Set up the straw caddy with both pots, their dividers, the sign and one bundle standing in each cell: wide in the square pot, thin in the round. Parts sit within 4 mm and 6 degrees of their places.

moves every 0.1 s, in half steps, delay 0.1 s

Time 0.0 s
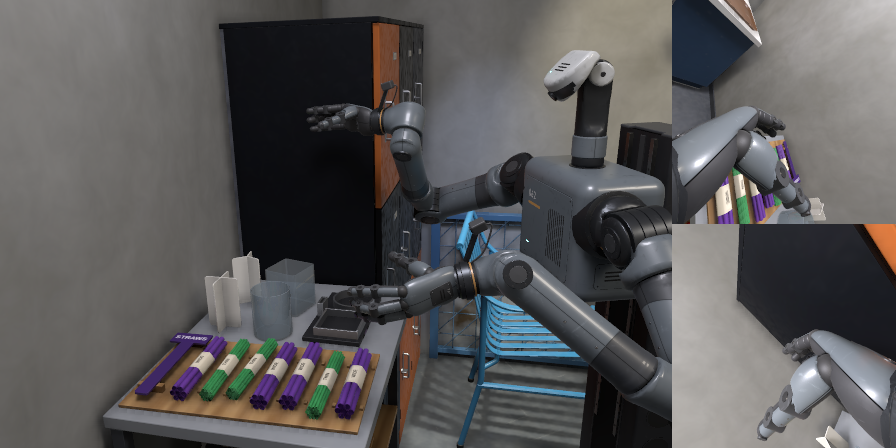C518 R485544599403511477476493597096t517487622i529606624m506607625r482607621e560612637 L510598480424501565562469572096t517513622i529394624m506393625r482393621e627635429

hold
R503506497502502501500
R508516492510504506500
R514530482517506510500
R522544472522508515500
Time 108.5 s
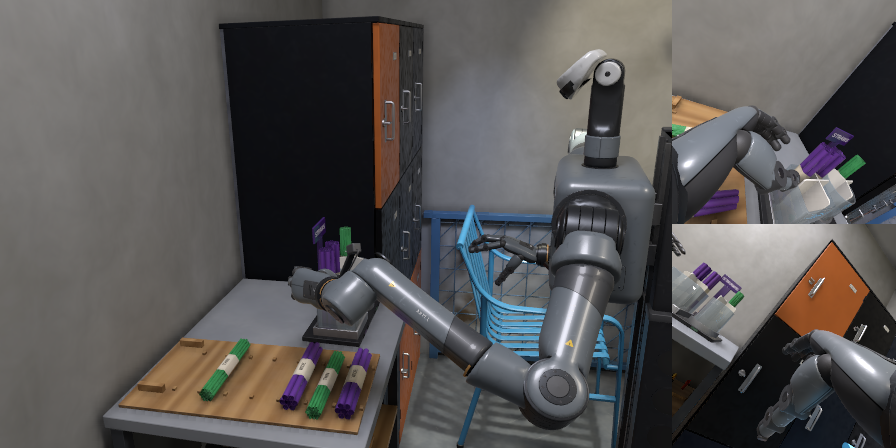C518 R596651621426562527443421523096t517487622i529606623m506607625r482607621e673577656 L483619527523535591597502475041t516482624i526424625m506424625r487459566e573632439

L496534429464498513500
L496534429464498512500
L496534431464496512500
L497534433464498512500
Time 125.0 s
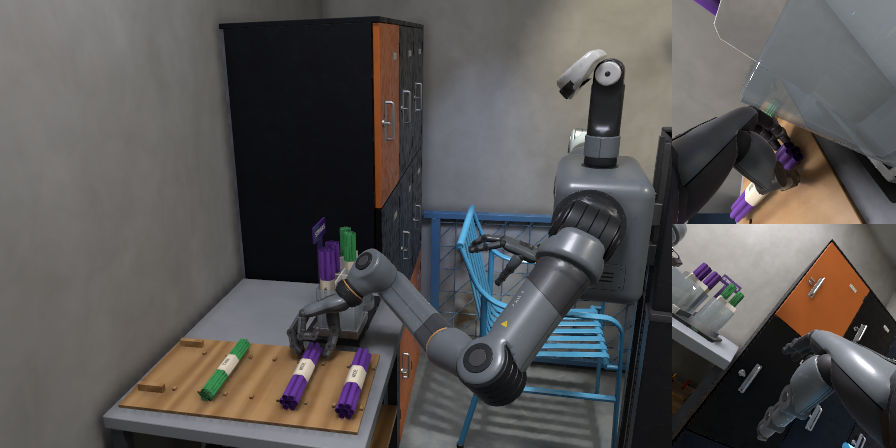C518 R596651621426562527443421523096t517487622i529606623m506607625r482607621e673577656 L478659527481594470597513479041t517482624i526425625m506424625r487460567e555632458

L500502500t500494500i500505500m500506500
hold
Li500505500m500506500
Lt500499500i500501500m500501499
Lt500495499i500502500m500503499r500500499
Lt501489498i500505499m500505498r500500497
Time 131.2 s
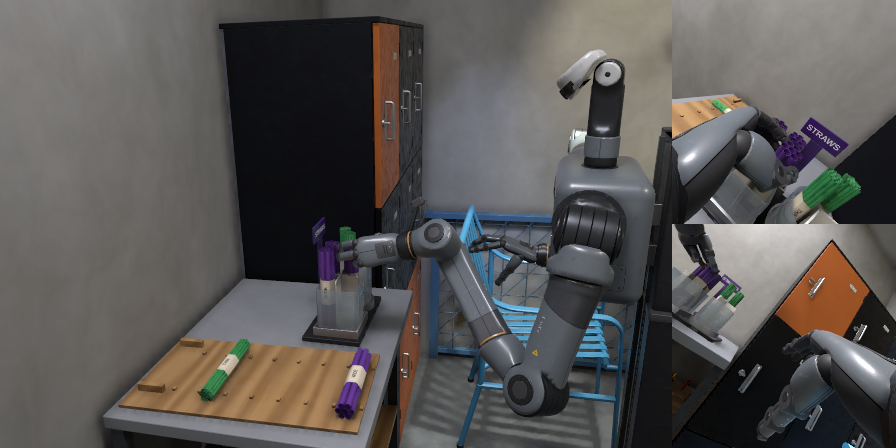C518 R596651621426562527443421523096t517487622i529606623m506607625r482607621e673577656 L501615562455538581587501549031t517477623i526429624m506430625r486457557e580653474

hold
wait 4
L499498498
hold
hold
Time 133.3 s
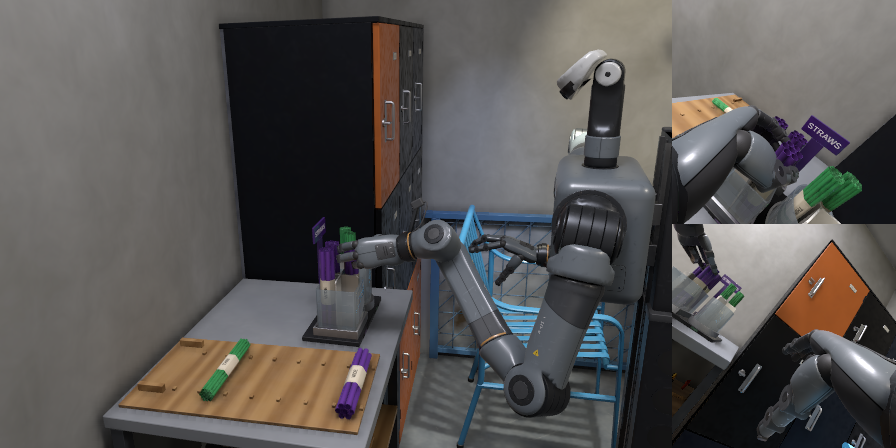C518 R596651621426562527443421523096t517487622i529606623m506607625r482607621e673577656 L501616562455538581587501549031t517477623i526429624m506430625r486457557e581653474

hold
L498504501t500493499i500504499m500503499
L498506501t499500500i500501500m500501500
Lt500501500i500499500m500499500
Lt500501500i500498500m500498500
Lt500502500i500497500m500497500
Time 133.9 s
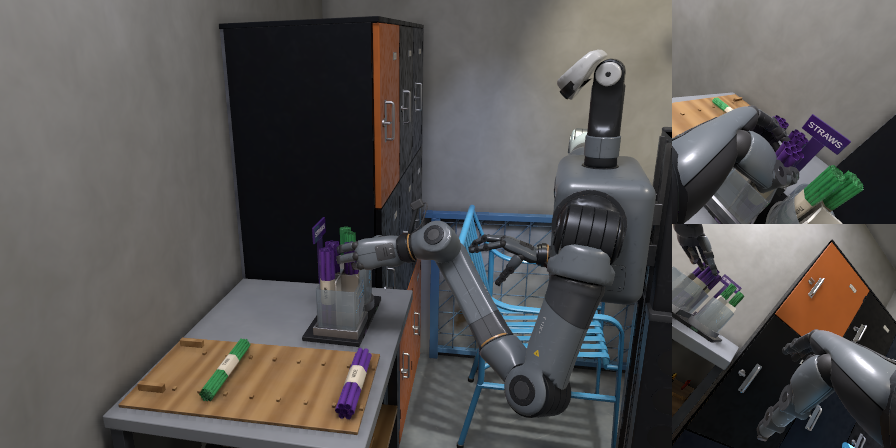C518 R596651621426562527443421523096t517487622i529606623m506607625r482607621e673577656 L501617562455538581587501549034t517479624i526428624m506429625r486457557e581653474

Lt500502500i500497500m500497500
Lt500503500
L501496496i500499500m500498500r500502504
L508478483m500498500r500501505
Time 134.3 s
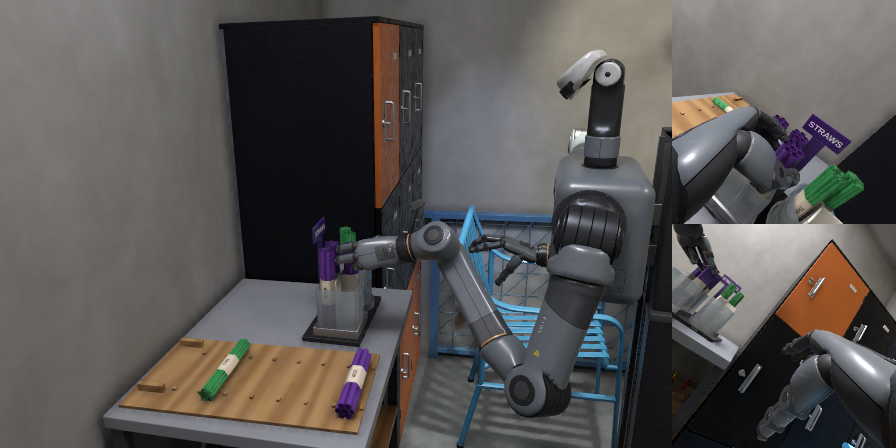C518 R596651621426562527443421523096t517487622i529606623m506607625r482607621e673577656 L501617562455538581587501549039t517481624i526425624m506426625r486457557e581653474

L516464467498500501500r500501505
L516474457487504499500r500501506
L511494454479508497500r500501505e489486457
L506510459470512497500
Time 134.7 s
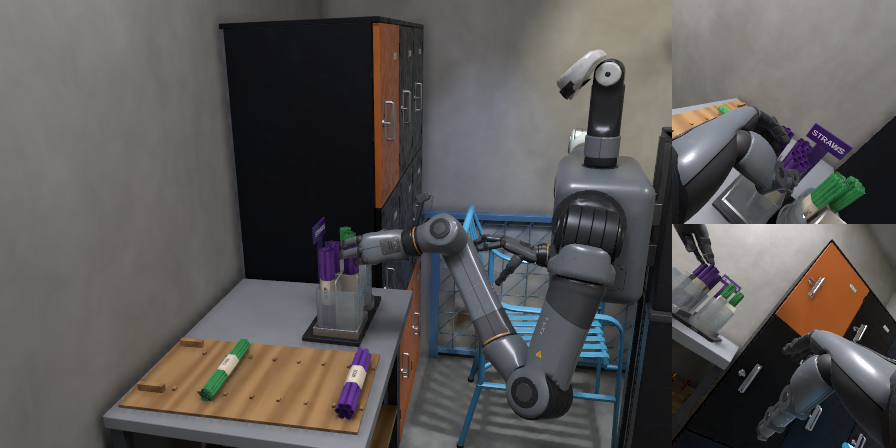C518 R596651621426562527443421523096t517487622i529606623m506607625r482607621e673577656 L504612555457543579588503547041t517482624i526425624m506424625r487459564e581653472

L499520465466512496500r500500502
L498524469462512496500
L499524471464514495500
L499526471464514495500
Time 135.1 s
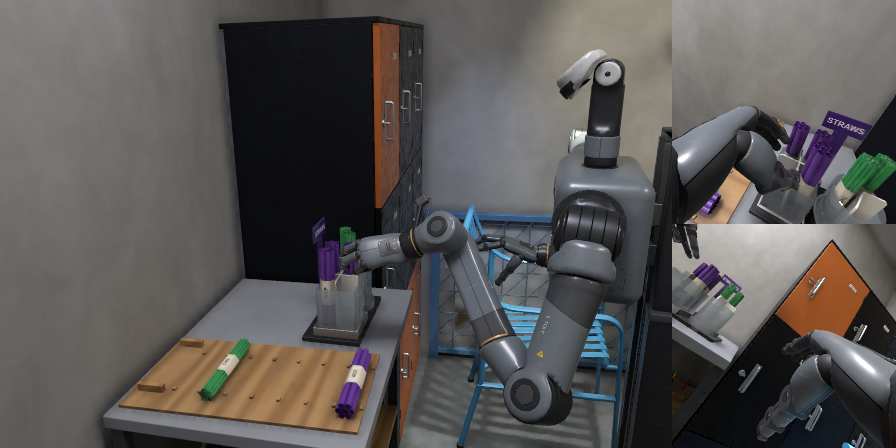C518 R596651621426562527443421523096t517487622i529606623m506607625r482607621e673577656 L505617548465563569592511537041t517482624i526425624m506424625r487460567e577649463

L497528472464514495500
L497526472464512495500
L497526472464512495500e473472470
L499526473462512496500
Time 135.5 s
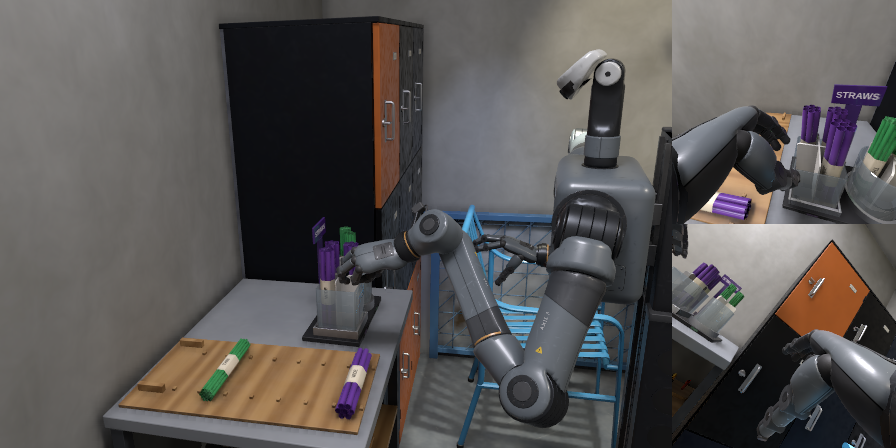C518 R596651621426562527443421523096t517487622i529606623m506607625r482607621e673577656 L504623541474581553596515524041t517482624i526425624m506424625r487460567e573644456

L499526471462514496500
L497528472464514495500
L497528474464512495500
L497528474464512495500
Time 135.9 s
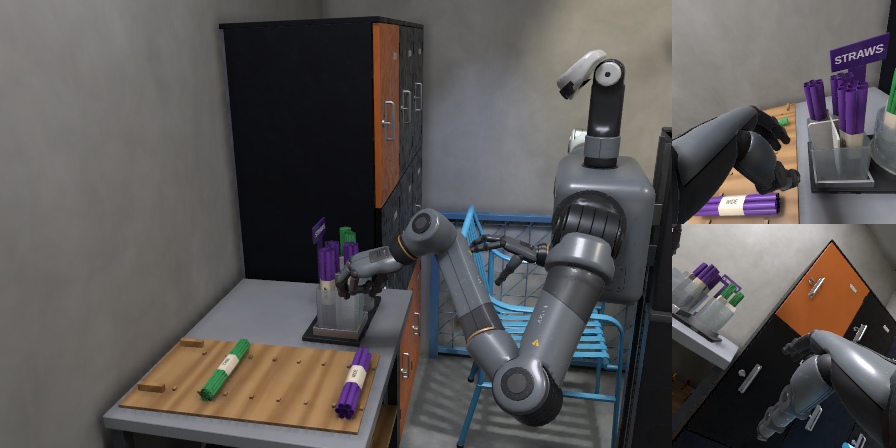C518 R596651621426562527443421523096t517487622i529606623m506607625r482607621e673577656 L504630534481593531598517509041t517482624i526425624m506424625r487460567e568638451

L497530474464514495500
L500530475464514497500
L500528475464512497500
L499530473464512495500
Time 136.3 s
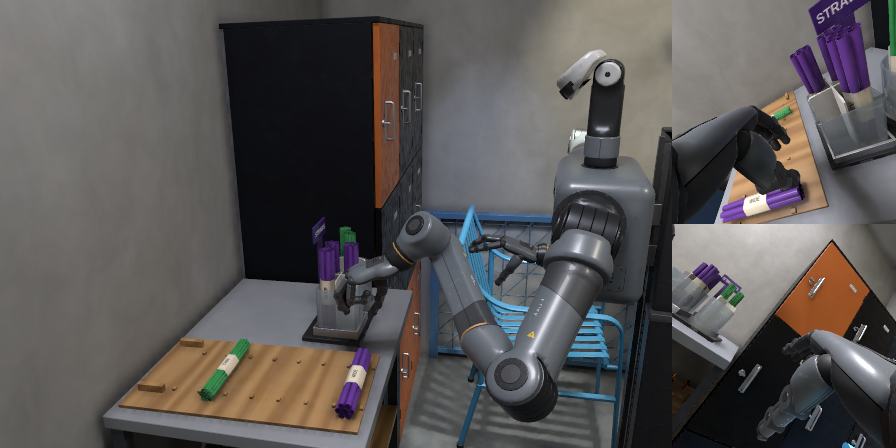C518 R596651621426562527443421523096t517487622i529606623m506607625r482607621e673577656 L504636528485599506599515495041t517482624i526425624m506424625r487460567e564633447

L498530476464514495500
L500532475464514495500e482472488
L500534475465512495500
L501538479472510497500
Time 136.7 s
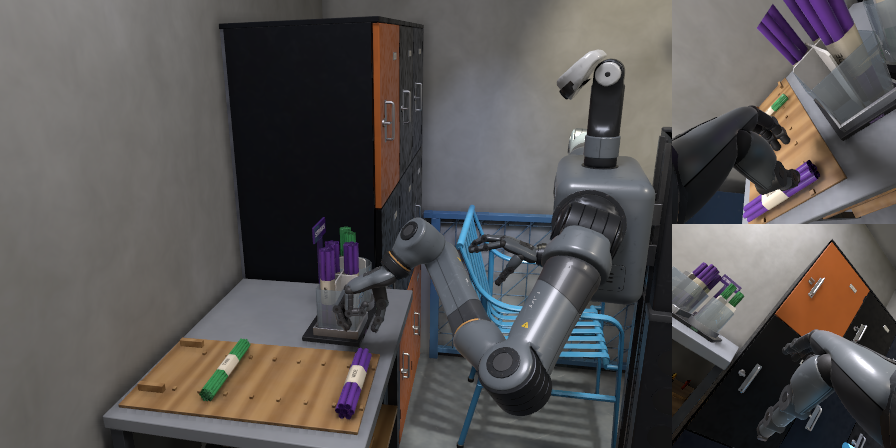C518 R596651621426562527443421523096t517487622i529606623m506607625r482607621e673577656 L504643522488597480598508483041t517482624i526425624m506424625r487460567e560627445

L500540485481508497500
L500526492
hold
hold
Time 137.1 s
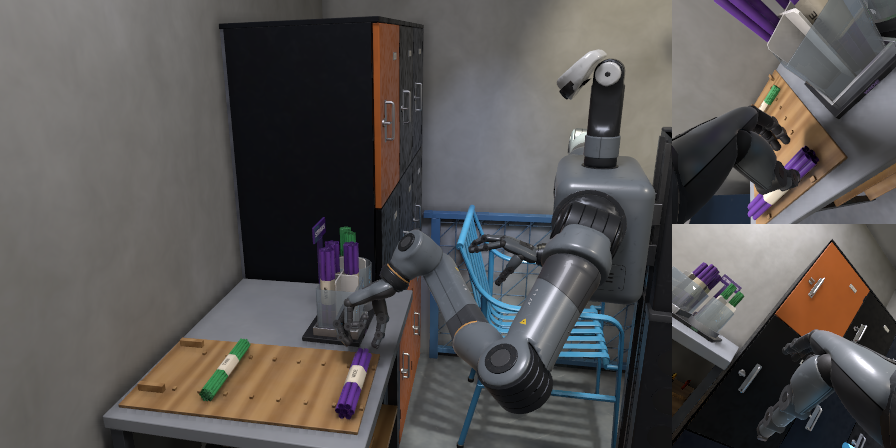C518 R596651621426562527443421523096t517487622i529606623m506607625r482607621e673577656 L504649519489595469597504477041t517482624i526425624m506424625r487460567e560625444

hold
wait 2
L501522502498498501500
L501542502
L500546500
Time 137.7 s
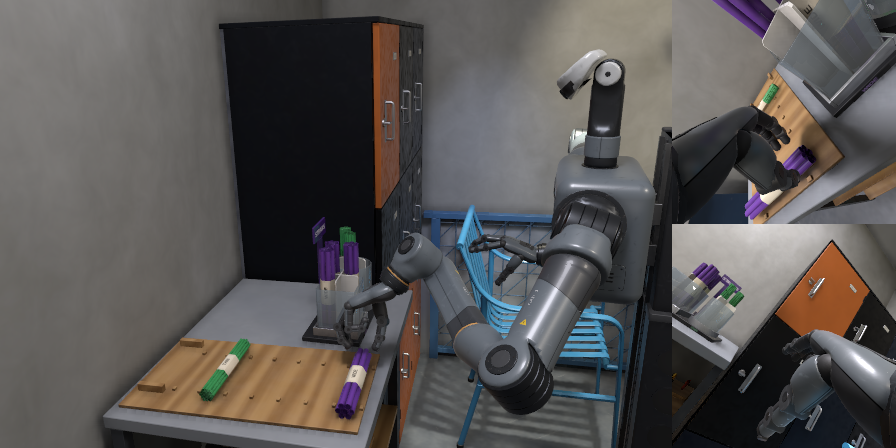C518 R596651621426562527443421523096t517487622i529606623m506607625r482607621e673577656 L504652519489594469598504478041t517482624i526425624m506424625r487460567e560626444

L500540500
L500522500
hold
L500500500
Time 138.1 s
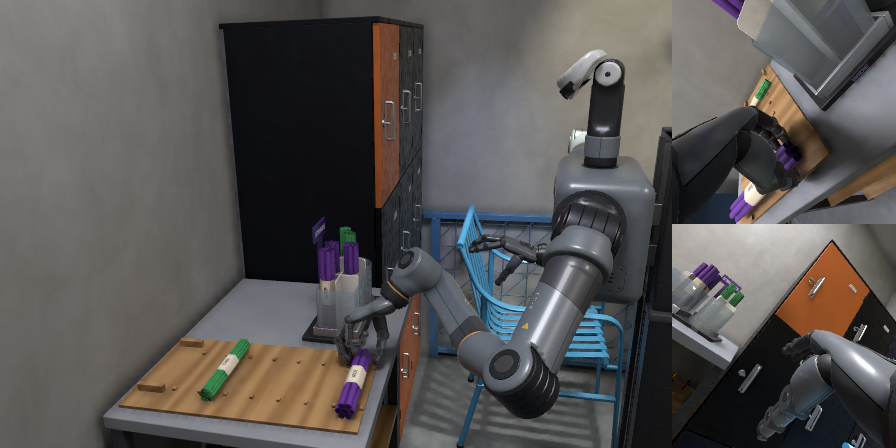C518 R596651621426562527443421523096t517487622i529606623m506607625r482607621e673577656 L504659519489594469598504478041t517482624i526425624m506424625r487460567e562628444

hold
Lt500497500i500502500m500503500
L500500500t500495500i500504500m500505500
L500502500i500504500m500505500
Lt500496500i500504500m500505500
Lt500501500i500504500m500501500
Lt500496499i500501500m500502499
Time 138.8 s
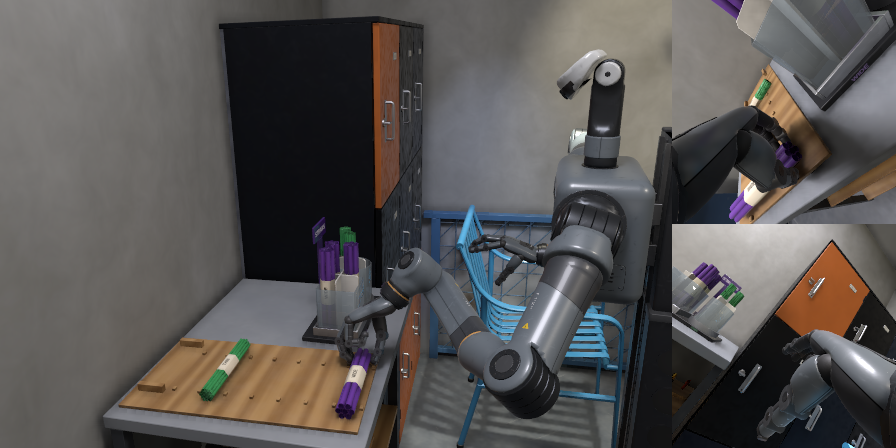C518 R596651621426562527443421523096t517487622i529606623m506607625r482607621e673577656 L504659519489594469598504478033t517479624i526429625m506429625r487460567e562628444

Lt501490498i500503499m500504498r500500497
Lt501485497i500504499m500506498
L500496500r500500497
L500472500502498501500i500506499m500507498r500500497
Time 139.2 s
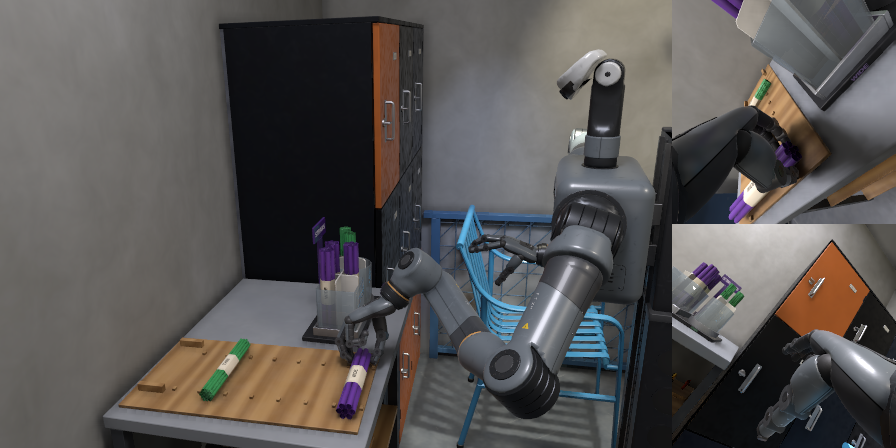C518 R596651621426562527443421523096t517487622i529606623m506607625r482607621e673577656 L504659519489594469598504478031t517477623i526429624m506429624r487460564e562628444

L500444500509498502500r500500497e491486496
L499428498519494503500r500500497
L499426498528490503500r500500497
L500430500534488504500
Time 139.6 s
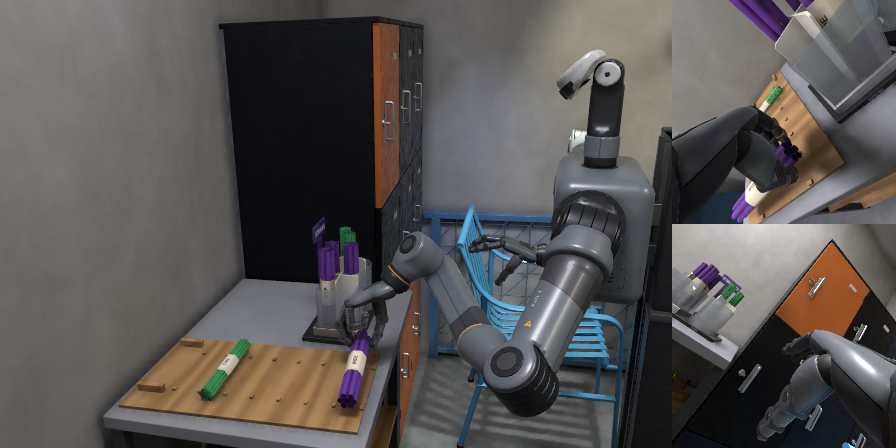C518 R596651621426562527443421523096t517487622i529606623m506607625r482607621e673577656 L504647519488597478598508482031t517477623i526429624m506429625r487460561e562626442

L499432502536488505500r500499497
L499434504536486505500
L498436507536486505500
L499438511536488505500r500499499e515534525
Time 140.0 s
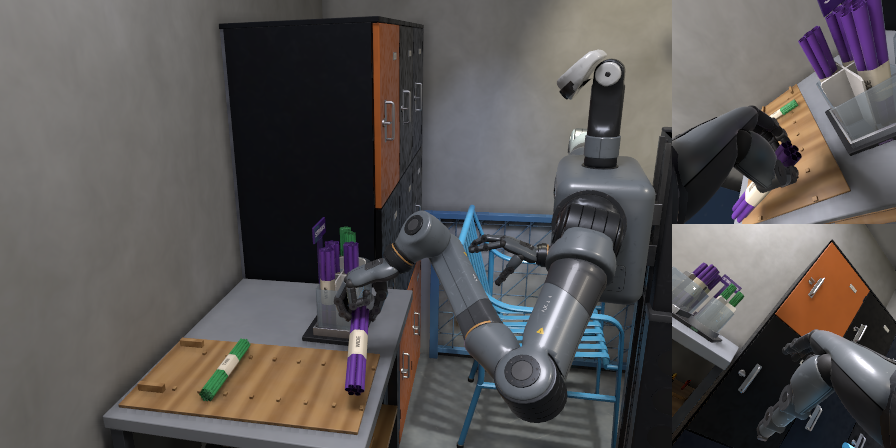C518 R596651621426562527443421523096t517487622i529606623m506607625r482607621e673577656 L504633520486599503599514495031t517477623i526429624m506429625r487459557e565628441

L498438515536488505500e521572571
L498438515536488505500e527596619
L496440518536488505500e524586640
L497442519535488505500e516558634
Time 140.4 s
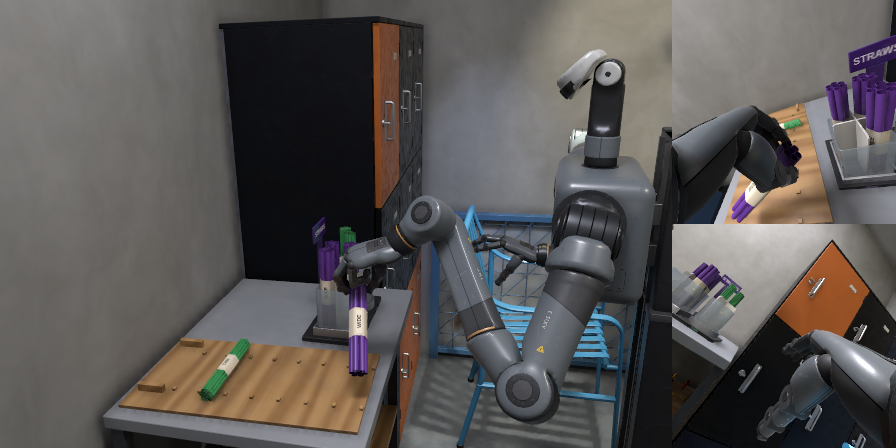C518 R596651621426562527443421523096t517487622i529606623m506607625r482607621e673577656 L503620524482594529598517508031t517477623i526429624m506429625r487458557e570642456

L497442521535486505500e511534619
L498444523536486505500e505518600
L496444526536488505500e501508582
L497446528536488505500
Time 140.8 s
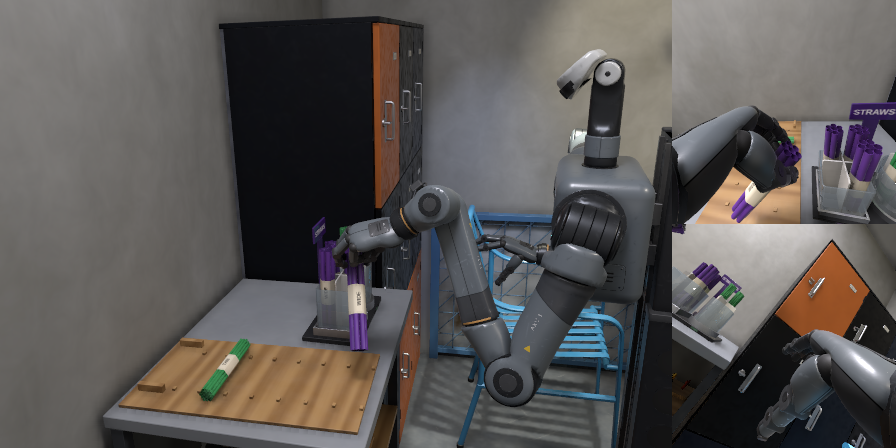C518 R596651621426562527443421523096t517487622i529606623m506607625r482607621e674577656 L502607529475582551596516522031t517477623i526429624m506429624r487458557e572651482

L495446530536488505500
L495450530536488505500e488494518
L496450532536488505500e481492491
L498452532536486505500e476490479
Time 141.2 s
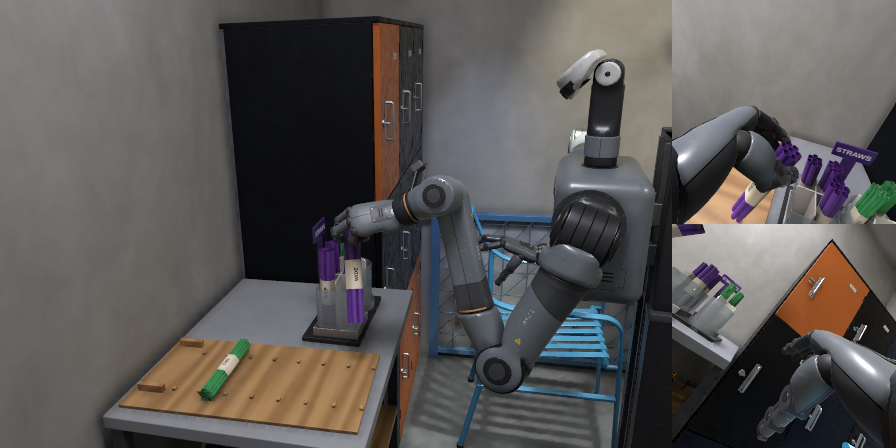C518 R596651621426562527443421523096t517487622i529606623m506607625r482607621e673577656 L501595537467565568593512534031t517477623i526429624m506429624r487458557e571650492

L496452534536486505500e478488485
L495454536536488505500e481490497
L496456538536490505500e482488501
L498470538528492503500e489494505
